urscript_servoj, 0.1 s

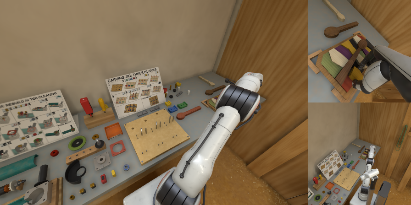R joints 73 43 65 -11 53 -14, 319 -713 49, 0 19 -98, 28 -94 -19, 23, tips 21 35 177, 22 96 178, 9 63 90, -14 60 80, -31 59 72. Torso joints 469. Base. Camera 14 113 672, 66 -36 -66, -48 -88 0
servoj([1.2664, 0.7487, 1.1372, -0.1924, 0.9262, -0.2365])
rq_move(212)
set_thumb([0.021, 0.035, 0.177])
set_index([0.022, 0.096, 0.178])
set_middle([0.009, 0.063, 0.090])
set_ring([-0.014, 0.060, 0.080])
set_little([-0.031, 0.059, 0.072])
set_torso([0.469])
set_base([0.000, 0.000, 0.0000])

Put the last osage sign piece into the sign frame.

servoj([1.2635, 0.7494, 1.1365, -0.1943, 0.9258, -0.2320])
rq_move(240)
set_thumb([0.022, 0.046, 0.174])
set_index([0.023, 0.085, 0.176])
set_middle([0.009, 0.063, 0.089])
set_ring([-0.015, 0.060, 0.080])
set_little([-0.030, 0.058, 0.073])
set_base([0.000, 0.000, 0.0001])
